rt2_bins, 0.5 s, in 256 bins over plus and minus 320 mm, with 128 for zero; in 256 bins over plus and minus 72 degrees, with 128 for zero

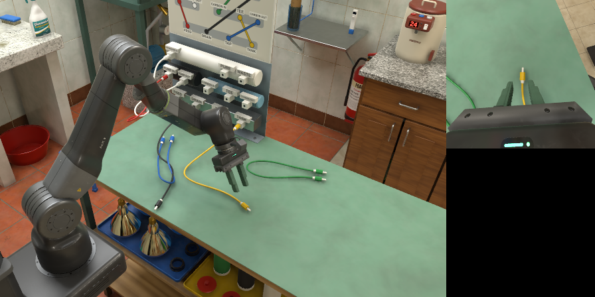R 537 -271 75, -8 -49 -87, -99 17 0, 32. Base. Camera -306 -812 979, 65 47 -60, 60 -80 2

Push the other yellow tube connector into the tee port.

0 125 121 111 123 129 118 181 128 128 128
